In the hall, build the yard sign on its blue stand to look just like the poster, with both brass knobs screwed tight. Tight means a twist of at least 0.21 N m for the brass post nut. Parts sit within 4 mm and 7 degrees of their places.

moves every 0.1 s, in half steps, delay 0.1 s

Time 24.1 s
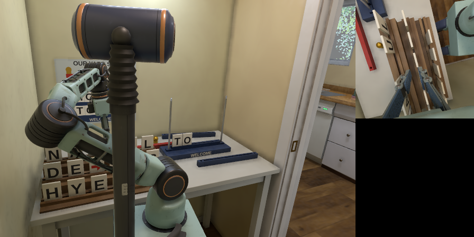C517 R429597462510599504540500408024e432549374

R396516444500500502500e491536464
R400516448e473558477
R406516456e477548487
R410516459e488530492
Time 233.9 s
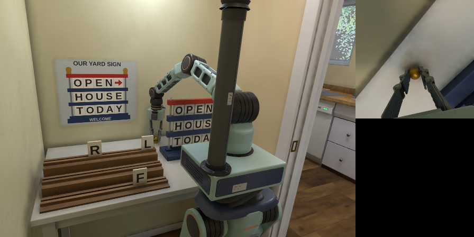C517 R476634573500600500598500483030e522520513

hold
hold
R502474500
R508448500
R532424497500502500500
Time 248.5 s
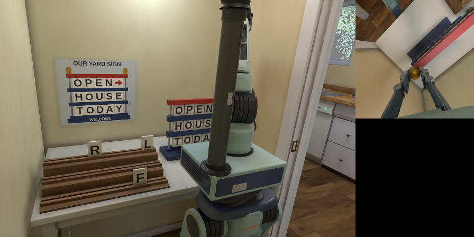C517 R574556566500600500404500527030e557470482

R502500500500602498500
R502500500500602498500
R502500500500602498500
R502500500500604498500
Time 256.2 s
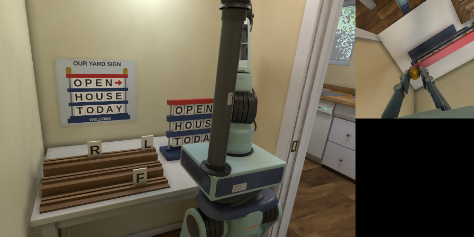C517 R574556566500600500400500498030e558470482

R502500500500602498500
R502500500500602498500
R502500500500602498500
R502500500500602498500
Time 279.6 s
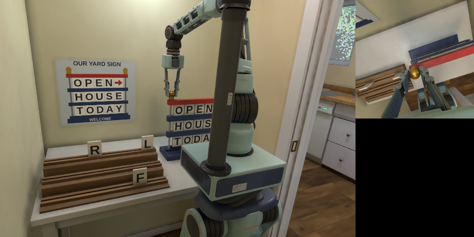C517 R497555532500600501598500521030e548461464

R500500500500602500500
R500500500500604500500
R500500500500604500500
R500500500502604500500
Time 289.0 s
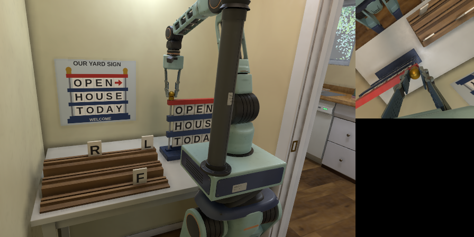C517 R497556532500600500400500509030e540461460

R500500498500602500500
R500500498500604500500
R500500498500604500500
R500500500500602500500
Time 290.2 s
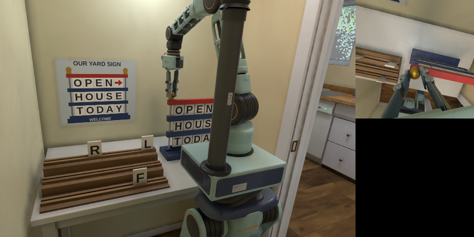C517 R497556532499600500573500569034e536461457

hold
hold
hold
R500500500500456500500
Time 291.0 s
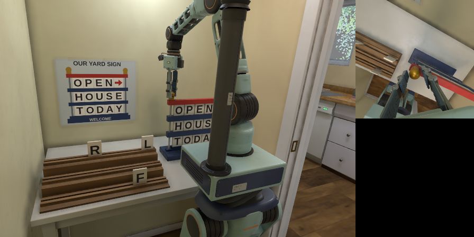C517 R497556532499600500532500595042e537461457

R500500500500396500500
R500500500500396500500
R500500500498398500500
R500500500498396500500
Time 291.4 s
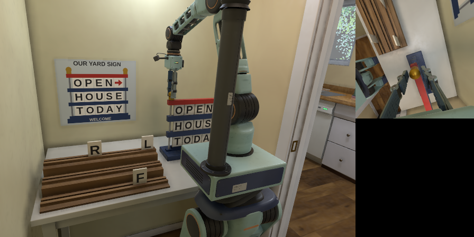C517 R497556532500600500456500590042e538461458

R500500500500398500500
R500500498500396500500
R500500498498398500500
R500500500498398500500
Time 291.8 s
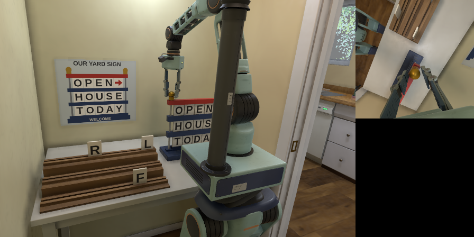C517 R497556532500600500405500532042e540461459

R500500502500398500500
R500500500500398500500
R500500500500396500500
R500500500498398500500
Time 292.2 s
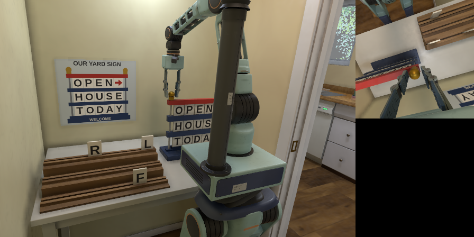C517 R497556532500600500416500446042e541461460

R500500500498398500500
R500500500500396500500
R500500500500398500500
R500500500500396500500
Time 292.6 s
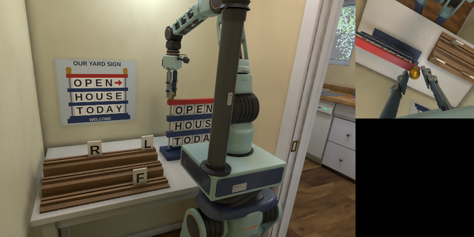C517 R497556532501600500478500402042e543461461

R500500500500398500500
R500500500500396500500
R500500500500396500500
R500500500498398500500
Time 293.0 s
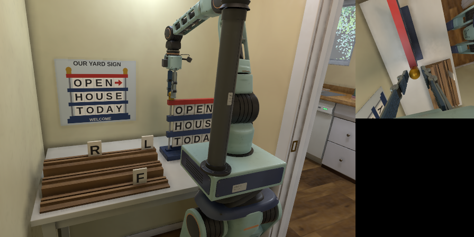C517 R497556532500600500545500411042e544461462

R500500500498398500500
R500500500500398500500
R500500500500398500500
R500500500500398500500
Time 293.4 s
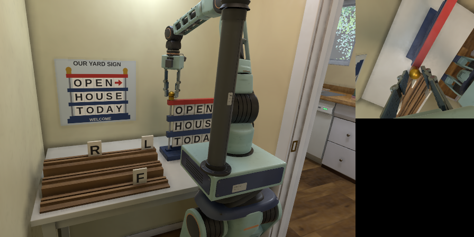C517 R497556532500600500595500469042e546461463

R500500500500404500500
R500500500500442500500
R500500500500480500500
hold
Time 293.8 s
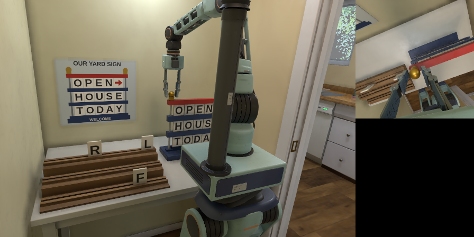C517 R497556532500600501595500532042e547461463

R500500500500500500460
R500500500500502500460
R500500500500502500460
R500500500500500500464
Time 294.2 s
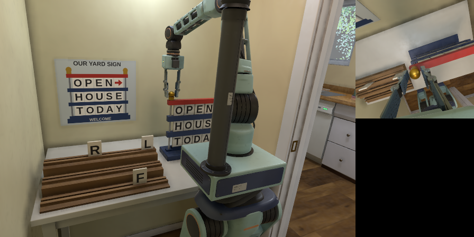C517 R497556532500600501594500533031e547461463

hold
hold
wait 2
R500500500500544500500
R500500500500588500500
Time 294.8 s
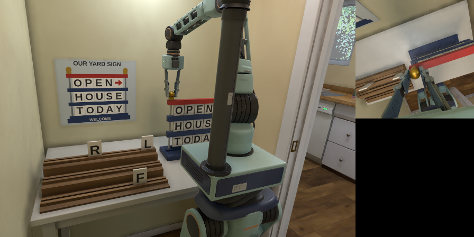C517 R497556532500600501596500529030e547461463

R500500500500602500500
R500500500500602500500
R500500500500604500500
R500500500502602500500
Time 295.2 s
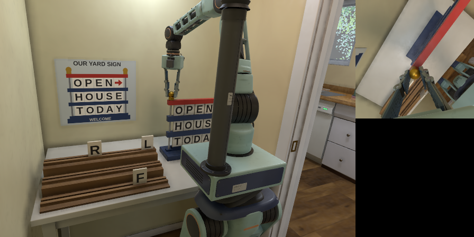C517 R497556532500600500589500455030e545461463

R500500500502604500500
R500500500502602500500
R500500500500604500500
R500500500502604500500
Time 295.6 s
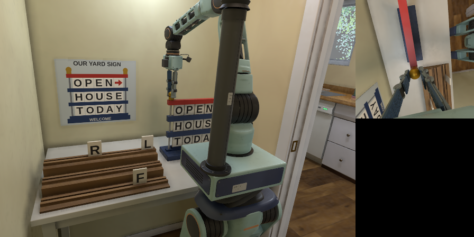C517 R497556532501600500540500408030e544461462

R500500500502604500500
R500500500502602500500
R500500500502602500500
R500500498502604500500
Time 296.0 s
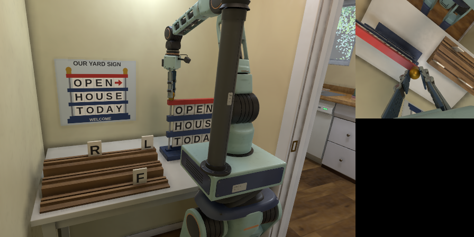C517 R497556532501600499463500407030e542461461

R500500498502602500500
R500500498502602500500
R500500498500604498500
R500500498500604498500
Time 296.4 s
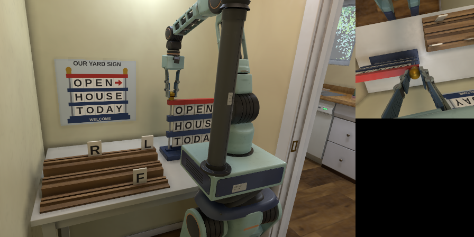C517 R497556532500600499408499460030e541461460

R500500498500602498500
R500500498502604500500
R500500498502604500500
R500500498500602500500
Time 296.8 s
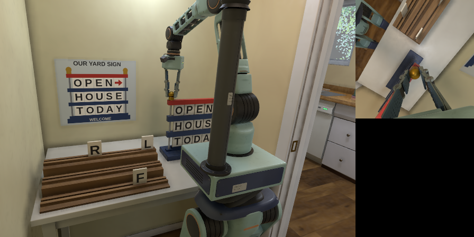C517 R497556532499600500412500547030e539461459

R500500498500602500500
R500500498500602500500
R500500498500602500500
R500500500500604500500
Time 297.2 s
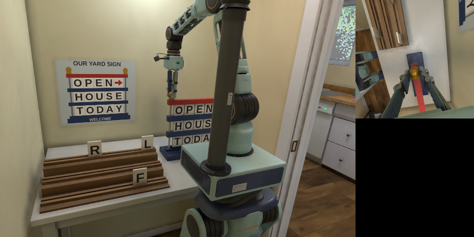C517 R497556532499600500461500592030e538461458

R500500500500604500500
R500500500500604500500
R500500500500604500500
R500500500502596500512
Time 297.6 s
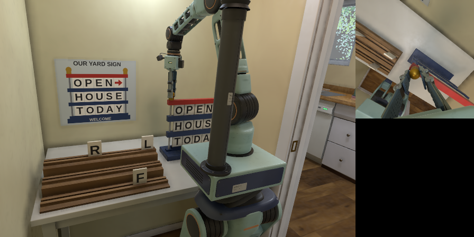C517 R497556532499600500537500593030e537461457

R500500500502558500500
R500500500500520500500
hold
hold
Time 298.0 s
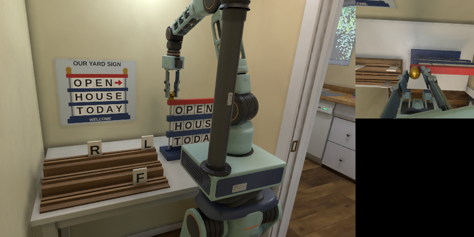C517 R497556532499600501575500566042e536461456

hold
R500500500500456500500
R500500500500412500500
R500500500500396500500
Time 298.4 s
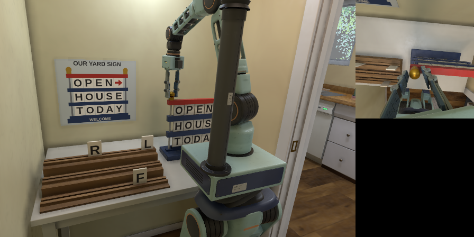C517 R497556532499600500566500575042e536461457

R500500500500398500500
R500500500500396500500
R500500500500396500500
R500500500498398500500
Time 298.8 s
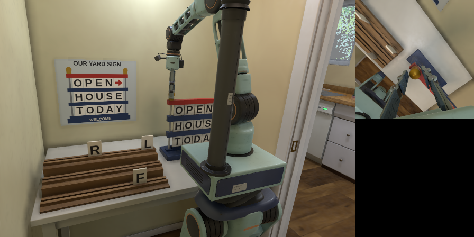C517 R497556532499600500493500600042e538461458

R500500500498398500500
R500500500500398500500
R500500500500398500500
R500500500500396500500
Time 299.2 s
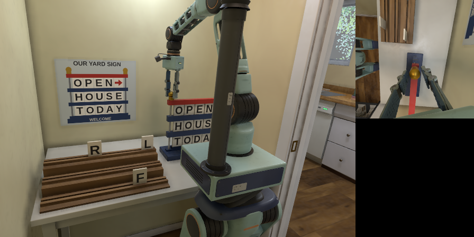C517 R497556532499600500419500558042e539461459

R500500500500398500500
R500500500498398500500
R500500500498398500500
R500500500500398500500
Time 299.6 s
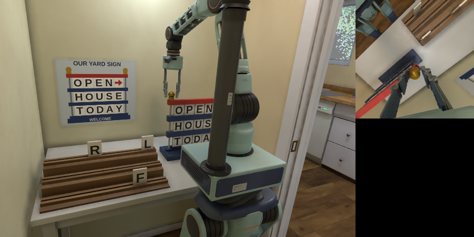C517 R497556532500600499400500492042e540461460

R500500500500396500500
R500500500500398500500
R500500500500398500500
R500500500500398500500
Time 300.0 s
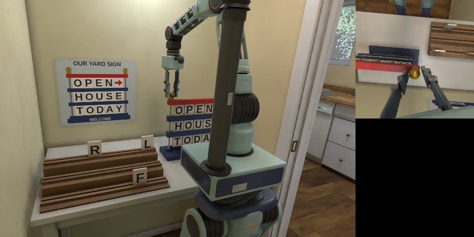C517 R497556532500600500442500418042e542461461

R500500500500398500500
R500500500500398500500
R500500500500398500500
R500500500500398500500
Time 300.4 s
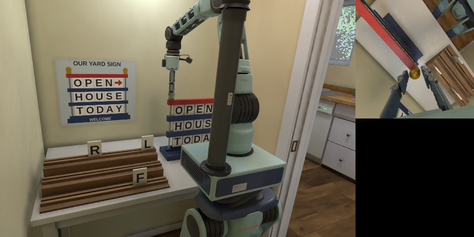C517 R497556532500600500517500401042e544461461

R500500500500396498500
R500500500500396498500
R500500500498398500500
R500500500498398500500e514502509
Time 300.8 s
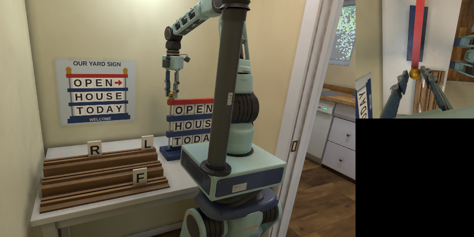C517 R497556532501600501582500442042e545461463

R500500500500396500500
R500500500500396500500
R500500500500404500500
R500500500500440500500
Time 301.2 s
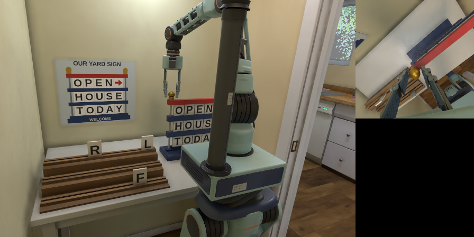C517 R497556532500600501600500507042e547461464

hold
R500500500500498500500
R500500500500500500460
R500500500500500500460
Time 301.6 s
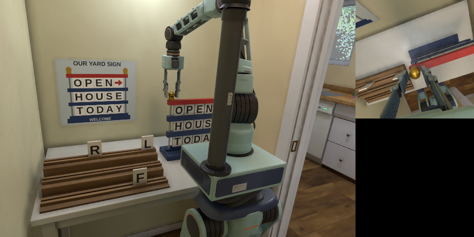C517 R497556532500600501594499533042e548462464

R500500500500500500460
R500500500500500500464
hold
hold
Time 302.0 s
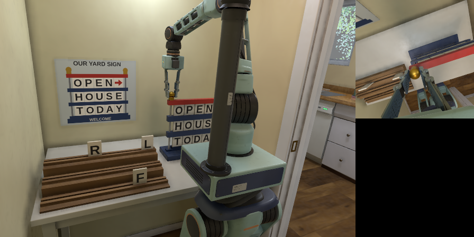C517 R497556532500600501594499533030e548462464

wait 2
R500500500500544500500
R500500500500588500500
R500500500500604500500
R500500500500604500500
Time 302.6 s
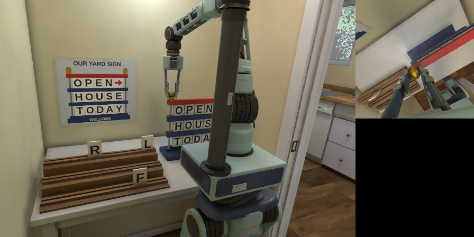C517 R497556532500600501600500502030e547461464

R500500500500602500500
R500500500502604500500
R500500500502602500500
R500500500502604500500
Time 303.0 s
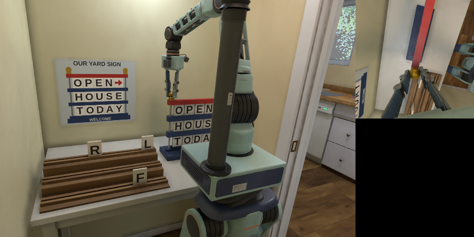C517 R497556532501600500565500424030e545461463

R500500500502604502500
R500500500502602502500
R500500500502602500500
R500500500502602498500
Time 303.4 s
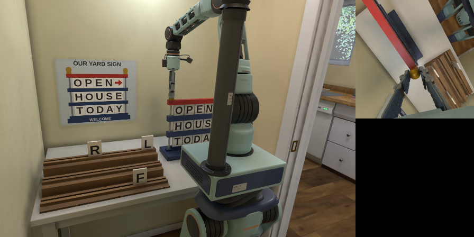C517 R497556532500600500491500400030e543461462

R500500500502602500500
R500500498502602500500
R500500498502602500500
R500500498500604498500
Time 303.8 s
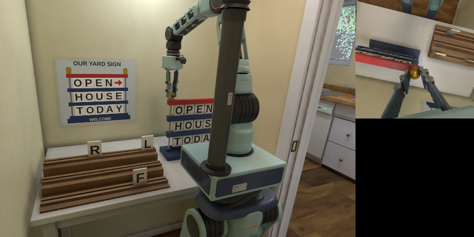C517 R497556532500600500430500428030e542461461

R500500498500602498500
R500500498500602500500
R500500498502602500500
R500500498500602500500
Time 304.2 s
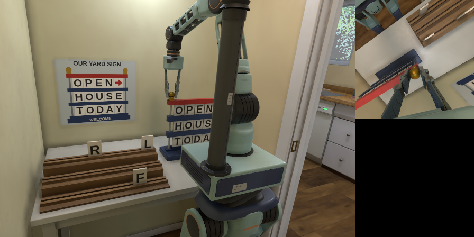C517 R497556532500600499400500509030e540461460

R500500498500602500500
R500500498500602500500
R500500498500602500500
R500500498500602500500
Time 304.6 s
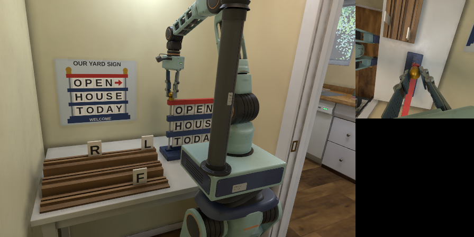C517 R497556532499600500429500570030e539461459

R500500498500604500500
R500500500500604500500
R500500500500602500500
R500500500500602500500
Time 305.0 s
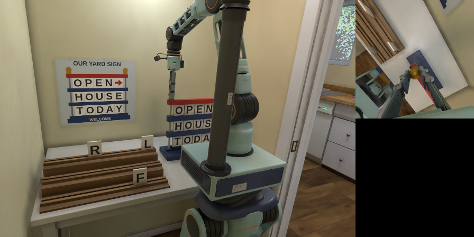C517 R497556532499600500500500600030e538461458

R500500500500602498500
R500500500500594498512
R500500500502560500500
R500500500502522500500
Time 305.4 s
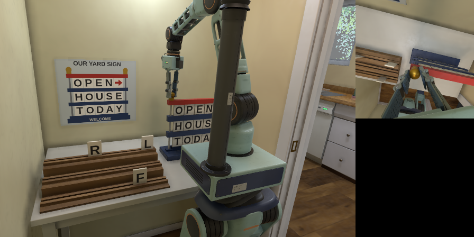C517 R497556532500600500568500573032e536461457

hold
hold
hold
hold
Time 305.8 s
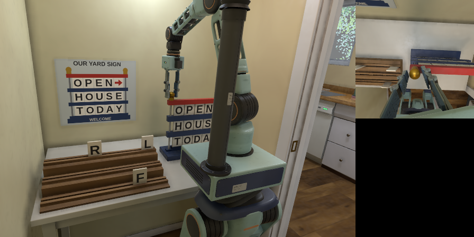C517 R497556532500600501575500566042e536461457

R500500500500456500500
R500500500500412500500
R500500500500398500500
R500500500498398500500
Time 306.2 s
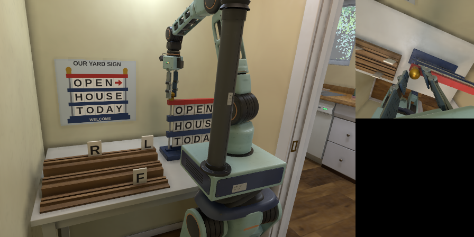C517 R497556532499600501531500595042e537461457

R500500500498398500500
R500500500500398500500
R500500500500398500500
R500500500500398500500
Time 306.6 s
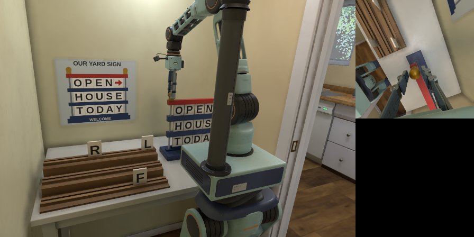C517 R497556532499600500465500594042e538461458

R500500500498396500500
R500500500498398500500
R500500500500398500500
R500500500500398500500
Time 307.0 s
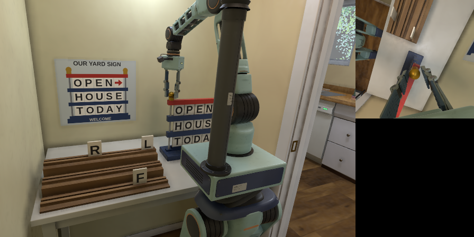C517 R497556532500600499409500541042e539461459

R500500498498396500500
R500500500498398500500
R500500500500396500500
R500500500500396500500
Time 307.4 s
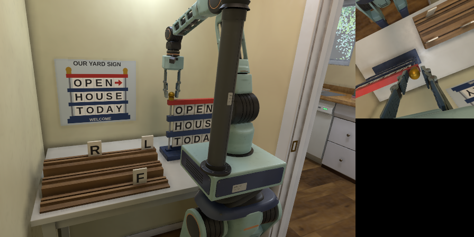C517 R497556532500600500411500455042e541461461

R500500500500398500500
R500500500500398500500
R500500500498396500500
R500500500498398500500
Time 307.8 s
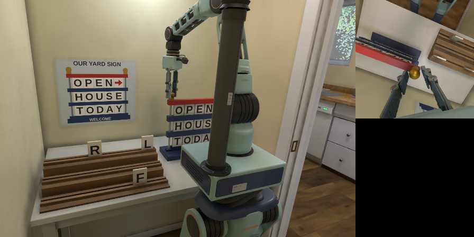C517 R497556532500600500468500405042e543461461

R500500500500396500500
R500500500500396500500
R500500500500398500500
R500502500500396500500
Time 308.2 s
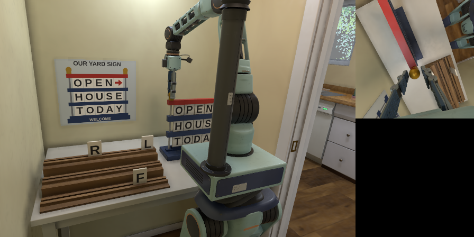C517 R497556532501600500536500407042e544461462

R500500500500398500500
R500500500500396500500
R500500500500396500500
R500500500498398500500
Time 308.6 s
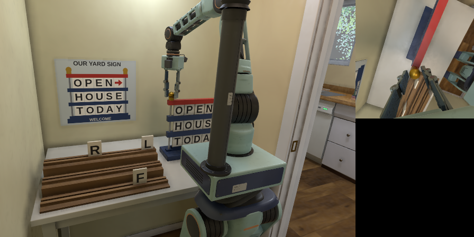C517 R497556532500600501595500469042e546461463

R500500500498398500500
R500500500500404500500
R500500500500442500500
R500500500500480500500
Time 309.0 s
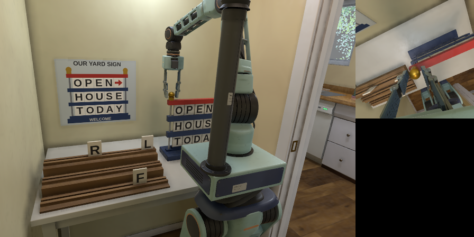C517 R497556532500600501595500530042e547462464

hold
R500500500500500500460
R500498500500500500460
R500500500500500500460
